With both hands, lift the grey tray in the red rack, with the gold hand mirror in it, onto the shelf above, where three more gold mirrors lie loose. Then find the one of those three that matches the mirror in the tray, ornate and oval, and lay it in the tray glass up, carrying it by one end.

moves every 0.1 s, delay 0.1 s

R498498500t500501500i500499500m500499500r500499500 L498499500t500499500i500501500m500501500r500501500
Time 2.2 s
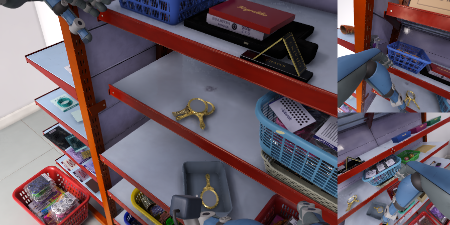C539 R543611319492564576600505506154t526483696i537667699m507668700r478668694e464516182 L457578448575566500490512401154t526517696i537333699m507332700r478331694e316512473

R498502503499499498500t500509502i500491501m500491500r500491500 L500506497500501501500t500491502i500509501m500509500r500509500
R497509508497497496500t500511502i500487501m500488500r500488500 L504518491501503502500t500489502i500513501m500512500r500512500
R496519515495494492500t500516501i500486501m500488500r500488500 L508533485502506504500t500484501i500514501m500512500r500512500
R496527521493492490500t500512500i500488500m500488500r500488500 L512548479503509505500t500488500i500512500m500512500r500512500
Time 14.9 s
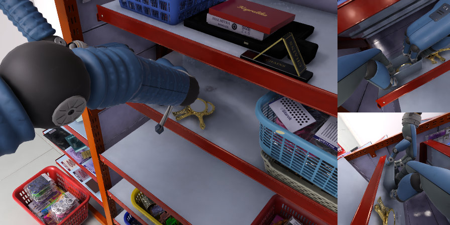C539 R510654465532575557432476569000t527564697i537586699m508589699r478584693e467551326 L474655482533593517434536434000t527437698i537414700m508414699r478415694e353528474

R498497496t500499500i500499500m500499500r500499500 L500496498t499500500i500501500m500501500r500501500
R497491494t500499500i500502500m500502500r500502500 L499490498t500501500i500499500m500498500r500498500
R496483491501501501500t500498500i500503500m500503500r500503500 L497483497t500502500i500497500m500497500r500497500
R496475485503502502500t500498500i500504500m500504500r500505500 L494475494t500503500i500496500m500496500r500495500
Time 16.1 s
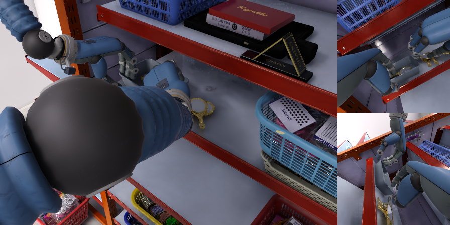C539 R512644449533567567458447574039t526542698i537607699m507607699r478608694e488549296 L467644472532592521435538434039t526458698i537393700m508393699r478392693e350520472

R502499476507520515500 L477508479501499501500m499500500
R503499479504521514500 L477511479
R504500481501521514500 L477514480
R505501484499522513500 L477516481
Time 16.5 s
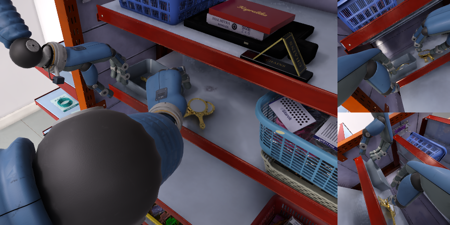C539 R513644443537568563485437576039t526542698i537607699m507607699r478608694e490548291 L459647467532592523436539434040t526458698i537393700m507393699r478392693e350521472

R506500487497522512500 L476519482500500501500e508518504
R505501489495523512500 L476520483e507520505
R506500490494523511500 L475521484500500500500
R506500492493523510500 L475522484500500500500
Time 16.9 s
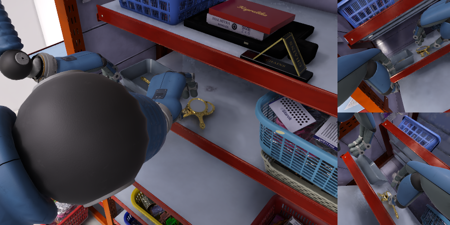C539 R516646439541576551513440579039t526542698i537607699m507607699r478608694e486540297 L452654462532592523436539434040t526458698i537393700m507393699r478392693e351526474

R507500493492524509500 L476523484
R508500494492524508500 L476524484
R508501495491524507500 L476525485
R509501496491524506500 L476525486499500500500
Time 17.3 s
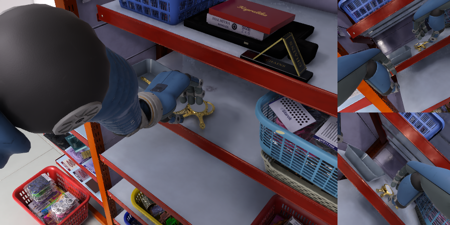C539 R519647436543583534538449577039t526542698i537607699m507607699r478608694e476530308 L445661457532592524436539434040t526458698i537393700m507393699r478392693e354533475

R509500498491524506500e456488549 L475527486
R510500499491525505500e461498544 L475527487
R510499500491525505500e474513536 L475528488
R510500500491525504500e487528528 L475529488499501500500
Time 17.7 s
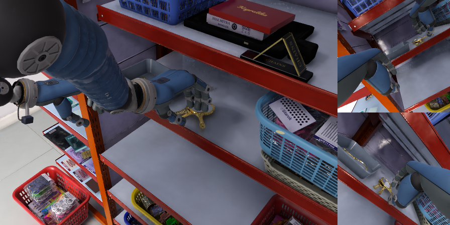C539 R522649435543589514561459568039t526542698i537607699m507607699r478608694e464527320 L437670454533592523437539433040t526458698i537393700m507393699r478392693e356541477

R511501500491524503500e492538526 L476530487
R511504500492524503500e497549522 L476530487
R513505499492524503500e493554525 L475530487499500499500
R512505498493523502500e488556528 L476529489
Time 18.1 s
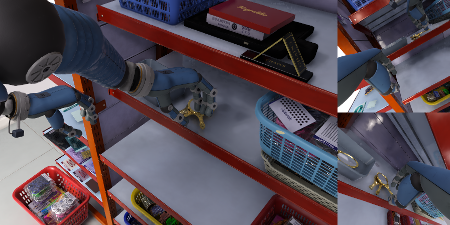C539 R527651434540591491581470550039t526542698i537607699m507607699r478608694e463537326 L429681450534592522437539434040t526458698i537393700m507393699r478392693e358551478

R512504497494521502500e485556528 L477527490
R510503497495517501500e485554524 L481523491499500500500
R509502496496514500500e484552524 L483520492
R508502496497511499500 L488515493499501500500
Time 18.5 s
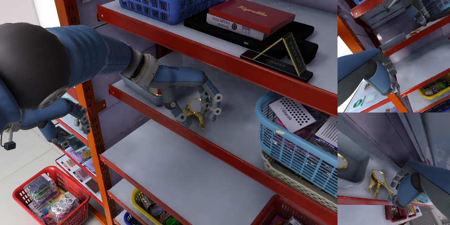C539 R529652433535591479590475537039t526542698i537607699m507607699r478608694e459551333 L424688448534591522437540433040t526458698i537393700m507393699r478392693e359560478

R506501496498509499500 L490511494
R503500497 L493507496
hold
L498500498
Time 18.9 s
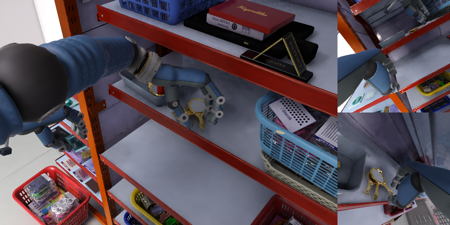C539 R531653432533591474592475530039t526542698i537607699m507607699r478608694e456557337 L421692447535591521436539433040t526458698i537393700m507393699r478392693e359563478

R499498497
hold
hold
hold
hold
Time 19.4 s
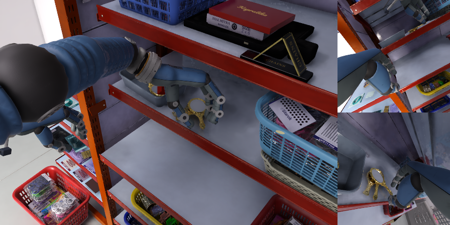C539 R531653432533591474592474530039t526542698i537607699m507607699r478608694e456557337 L421692446534592521436539433040t526458698i537393700m507393699r478392693e359563478

L499498498
L499497497
hold
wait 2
R502504501t500503500i500497500m500497500r500496500
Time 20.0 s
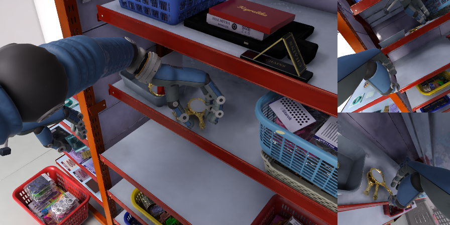C539 R531653432533591474592474530039t526542698i537607699m507607699r478608694e456557336 L421691446534592521436539433040t526458698i537393700m507393699r478392693e359563478

R504510504499500500500t500505500i500496500m500496500r500494500
R504515504i500496500m500496500
R503515502t500504500i500496500m500496500r500494500e484543513
R501510499t500503500i500496500m500496500r500494500 Le496499502
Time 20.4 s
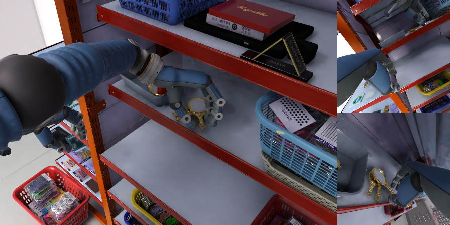C539 R533657435533591473592476530029t525548698i537602700m507602699r478601694e453564339 L421691446534592521436539433040t526458698i537393700m507393699r478392693e359563478

R500505497t500503500i500496500m500496500r500494500
Rt502503500i500496500m500496500r500494500
R501504495501500500500i500496500m500496500r500494500
Rt502503501i500496500m500496500r500494500
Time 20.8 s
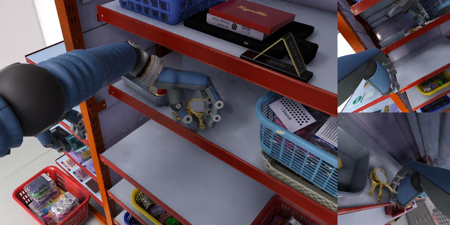C539 R533657435533591473592476530020t525551697i537597700m507597699r478593694e453567339 L421691446534592521436539433040t526458698i537393700m507393699r478392693e358564478

Ri500495500m500496500r500494500
R499503496t502503501i500495500m500496500r500494500
Rt502504500i500501500m500495500r500495500
Rt502505500i500502500m500495500
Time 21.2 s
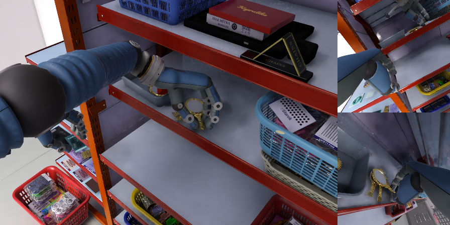C539 R533657435532591473592476530013t524554698i537593700m507592699r478587694e453567339 L421691446534592521436539433040t526458698i537393700m507393699r478392693e358564478

Rt502505500m500495500
R499499495t503503499i500497499m500499499r500502500
R499496495t503505499i500494499m500499499r500501500
R498492495t503505499i500494499m500499499
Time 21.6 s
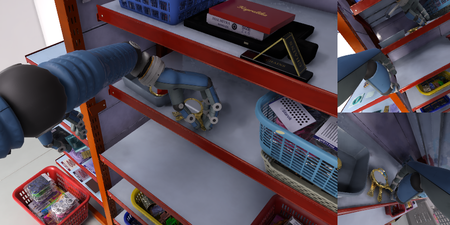C539 R533658434533591474592476530007t525558697i537593699m507589699r478587694e454566339 L421691446534592520436539433040t526458698i537393700m507393699r478392693e358564478

R497487495t502506499
R497484494t501507498m500498499
R497484494500499499500t501508498i500495499m500497499r500499500
R498489494t501508498 L499498498
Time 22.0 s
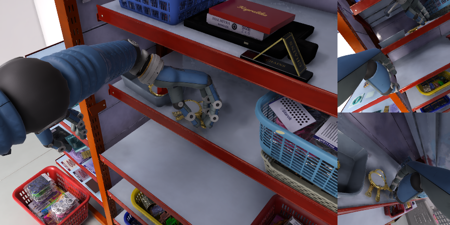C539 R533654434534590474592475530006t525560697i537592700m507590699r478586694e455562337 L421691446534592521436539433040t526458698i537393700m507393699r478392693e358564479

Rt501509498i499494498m500496499
Rt501510497i499493497m500495498
Rt501510497i499492498m500494498r500499500
Rt502511497i500492498
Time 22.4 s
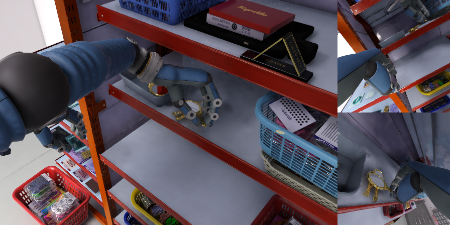C539 R533653433534590474592474531004t525561697i537592700m507589700r478585694e456561337 L421691446534592521436539433040t526458698i537393700m507393699r478392693e358564479

R498497497t502512496
R499497497501500500500t502514496i500491497m501493497
R500494495503499500500
R501492493505498499500t502515496i499490497r500499500
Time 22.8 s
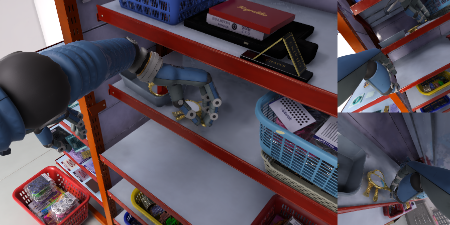C539 R533653433534591475592474531004t525561697i537591700m507589700r478585694e457560336 L421691446534592520436539433040t526458698i537393700m507393699r478392693e358564479

R502489492507496499500
R502488491508496499500t502516495i499489496m500491496
R500489492507495499500t501515495
R499491494506496499500m500490495
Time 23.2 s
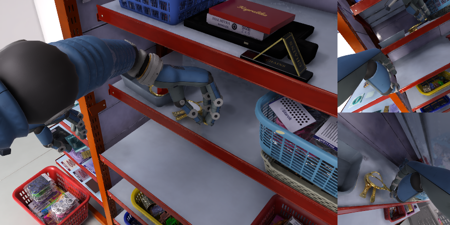C539 R534650432537591484590470533000t526563697i536588699m507589701r478584694e463551330 L421691446534592520436539433040t526458698i537393700m507393699r478392693e358564479

Rt501516494i500492497
Rt500514495i500493498m501490495r500499500
Rt500512496i500494498
hold
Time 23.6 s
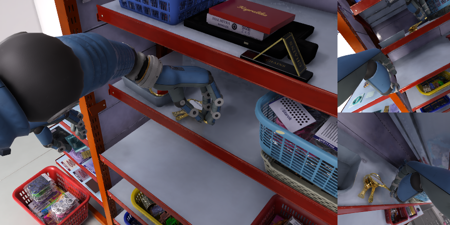C539 R534649432538592488589468534000t526565696i536587699m507588700r478583694e465549327 L421691446534592520436539433040t526458698i537393700m507393699r478392693e358564479

R499497497t499513496i500493498m501490495
Rt500516494i500492497m501489494
R500498497t499514495
R502500499500498499500t499517494i500491497m501488494
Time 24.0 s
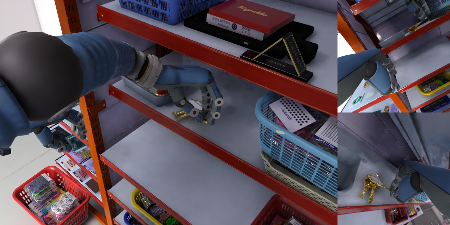C539 R534649432538592487589468533000t526565696i537587699m507588700r478583694e465549327 L421691446534592521436539433040t526458698i537393700m507393699r478392693e358563479

R505503501499495498500t500519493i500490497
R509506503499491497500t499513495i500494498m501489494
R511508504499489497500t498511496i500495498
R514510505499487496500t498514495i500494498
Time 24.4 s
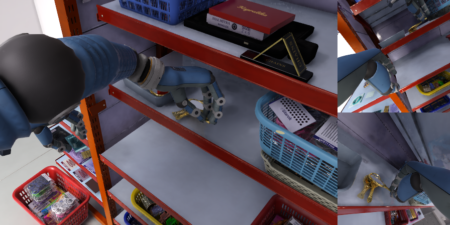C539 R536650433541591490585466540000t526565697i537586699m507588700r478583694e466549326 L421691446534592520436539433040t526458698i537393700m507393699r478392693e358564479

R516510506498485495500t499517494i500493497m501488493
R516509506498485495500t499519493i500491497m501487493
R516508506499485495500t505518493i499489496m500496499r500502500
R515505505500487495500
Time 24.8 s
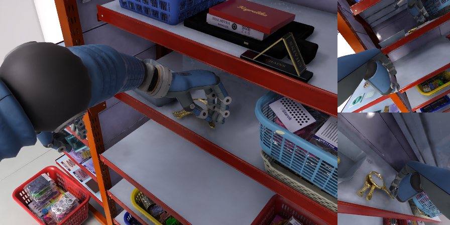C539 R542654436546588494576463553000t525569695i537585698m507582697r478583694e468551325 L421691446534592521436539433040t526458698i537393700m507393699r478392693e358564479

R513504504500488495500
R511503503500490496500
R509502503500491497500
R507500502500493497500
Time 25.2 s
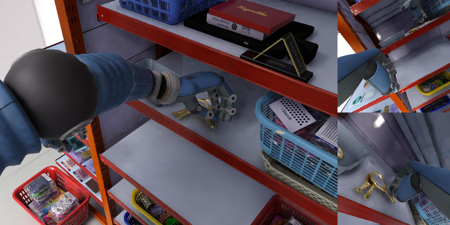C539 R546655439551586499568461562000t525569695i537585699m507583698r478585694e470552323 L421691446534592521436539433040t526458698i537393700m507393699r478392693e358564479

R506500501500494498500t504515495i500490497
Rt503508497i500495498m500499499
Rt502501499i500498499m500501500
R500498498t501495501i500502500m500502501
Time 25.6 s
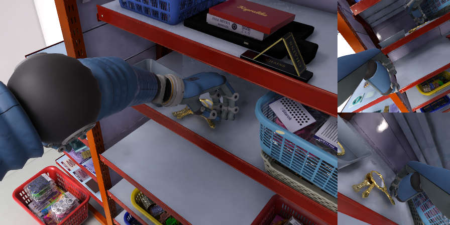C539 R548656440552585502564460566000t525568696i537586699m507583698r478585694e471553322 L421691446534592521436539433040t526458698i537393700m507393699r478392693e358564479

Rt501495501i500502501
hold
Rt501502500i500499500m500499500
Rt500497501i500499500m500500501
Rt500499501i500497500
Rt500499501
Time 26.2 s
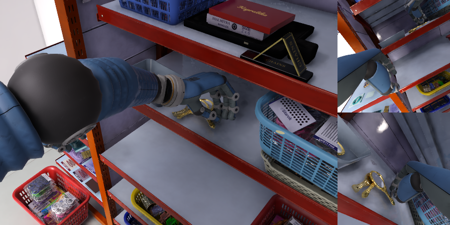C539 R548656440552585502564460566000t526563697i537587700m507584700r478585694e471553322 L421691446534592521436539433040t526458698i537393700m507393699r478392693e358564479

R500498497t500501501
Rt500502501
Rt501505499i500496499m500498499
Rt502515495i499490497m500495498
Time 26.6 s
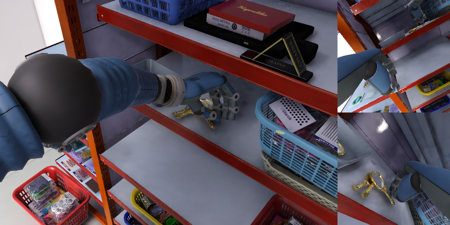C539 R548656440552585502564460566000t526563698i537585700m507584700r478585694e471553322 L421691446534592521436539433040t526458698i537393700m507393699r478392693e358564479

Rt503524490i499485494m500493496
Rt502518493i499488495m500496497
R498493498t502513495i500491497m500499499r500501500
R498483498499501500500t501498498i500503499m500508501r500509500
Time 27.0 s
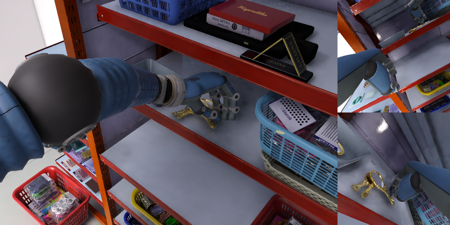C539 R548656440552585502564460566000t526567696i537584700m507581697r478585694e471553322 L421691446534592521436539433040t526458698i537393700m507393699r478392693e358564479

R495478497496504500500t500482501i500514501m500512501r500515500
R490481495492508501500t501480501i501520501m500520502r500521500
R484489494489512502500t500479502i500517501m500515501r501511499
R481496492487514502500i500511500m500513501r500507500
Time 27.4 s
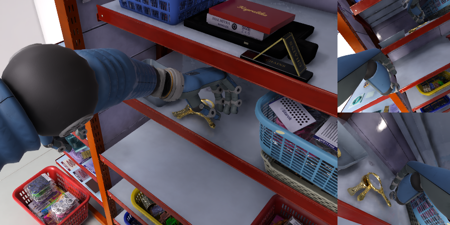C539 R547651439552586496567463564022t526551697i538600700m507597699r478603694e468550325 L421691446534592521436539433040t526458698i537393700m507393699r478392693e358564479

R480500492487514502500r500502500
R481504492488513502500
R485509492490510502500
R489514494t500501501i499499500
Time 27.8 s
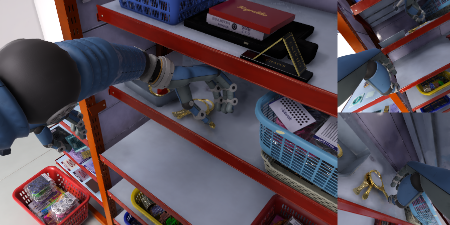C539 R541651436547585477577473558038t526543698i538607700m507606700r478606694e460555333 L421691446534592521436539433040t526458698i537393700m507393699r478392693e358564479

R494518495496503500500
R497517496t500501500
R498513497
hold
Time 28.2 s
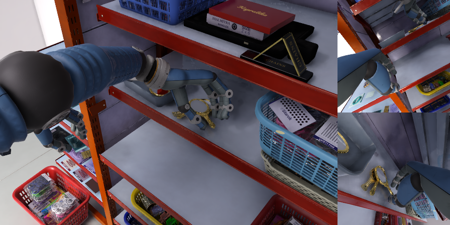C539 R540657435546584471579476556036t525544698i537606700m507606700r478606694e457561336 L421691446534592521436539433040t526458698i537393700m507393699r478392693e358564478

hold
hold
R499502497t502499501
Rt503499501
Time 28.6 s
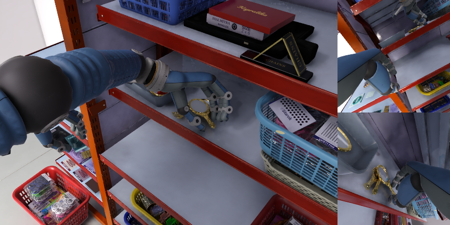C539 R539657435546584471579476556035t525545698i537606700m507606700r478606694e457562336 L421691446534592521436539433040t526458698i537393700m507393699r478392693e358564478

hold
R500502497t502505500i500493499m500495500r500495500
R502502499499499500500
R503502500498498501500t502505500i500494500m500495500r500495500
R504501501497498501500t502504500i500496500m500495500r500495500
R504501501498497501500t502503500i500496500m500495500r500495500
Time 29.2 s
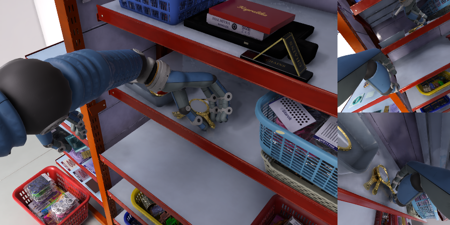C539 R540658436545584469579478557025t525550698i537599700m507601700r478601694e456564337 L421691446534592521436539433040t526458698i537393700m507393699r478392693e358564478

R503501501498497501500t502504500i500495500m500495500r500495500
R503500500t502504500i500495500m500494500r500495500
R501500499499499500500t502504500i500495500m500495500r500495500
Rt502504500i500495500m500494500r500495500
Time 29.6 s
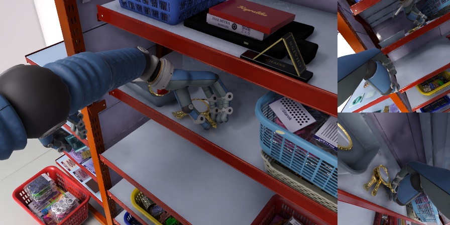C539 R542658437545583468578481559015t525554698i537594700m507594700r478595694e454567338 L421691446534592521436539433040t526458698i537393700m507393699r478392693e358564479

Rt501499500i501500500m500494500r500494500
Ri500501500m500494500r500494500
R498499496t501500500i500499500m500498500r500494500
Rt502509498i500493498m500499498
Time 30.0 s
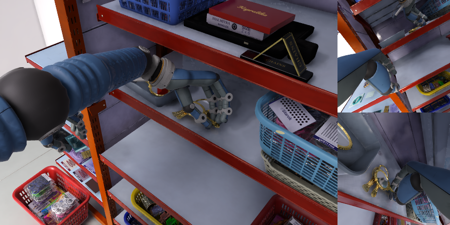C539 R542658437545583467578481560009t525554697i537592700m507587700r478587694e454568338 L421691446534592521436539433040t526458698i537393700m507393699r478392693e358564479

Rt503518495i500488496m501497497
R498497496t504525492i499486495m501494497
R497493496t503518494i499490496m501494497
R496488495t503514496i499491497m500494497r500499500
